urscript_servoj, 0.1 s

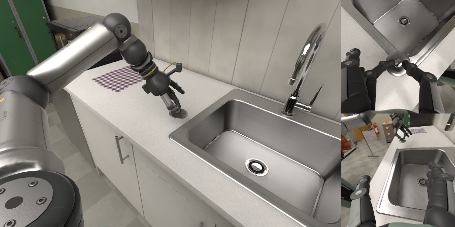R joints 85 40 -63 78 -70 50 137, 582 -58 1088, -18 91 -36, 98 18 -4, 126, tips 0 -75 145, 23 74 147, 0 74 147, -23 74 147. L joints 79 81 -54 97 -85 19 153, 534 425 1006, 37 -43 -82, -74 -67 2, 15, tips 0 17 144, 23 -87 141, 0 -15 146, -23 -87 141. Torso joints 631. Camera 118 62 1374, 59 56 -58, 69 -73 0
servoj([1.4760, 0.7001, -1.1067, 1.3620, -1.2241, 0.8716, 2.3902]) # right
rq_move(0) # right
set_thumb([0.000, -0.075, 0.145]) # right
set_index([0.023, 0.074, 0.147]) # right
set_middle([0.000, 0.074, 0.147]) # right
set_ring([-0.023, 0.074, 0.147]) # right
servoj([1.3712, 1.4086, -0.9367, 1.6975, -1.4799, 0.3388, 2.6786]) # left
rq_move(225) # left
set_thumb([0.000, 0.017, 0.144]) # left
set_index([0.023, -0.087, 0.141]) # left
set_middle([0.000, -0.015, 0.146]) # left
set_ring([-0.023, -0.087, 0.141]) # left
set_torso([0.631])

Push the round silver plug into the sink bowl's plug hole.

servoj([1.4759, 0.7026, -1.1089, 1.3666, -1.2188, 0.8722, 2.3937]) # right
servoj([1.5187, 1.3226, -1.1070, 1.7321, -1.4230, 0.3144, 2.7703]) # left
rq_move(254) # left
set_thumb([0.000, 0.006, 0.140]) # left
set_index([0.023, -0.082, 0.143]) # left
set_middle([0.000, 0.003, 0.139]) # left
set_ring([-0.023, -0.082, 0.143]) # left
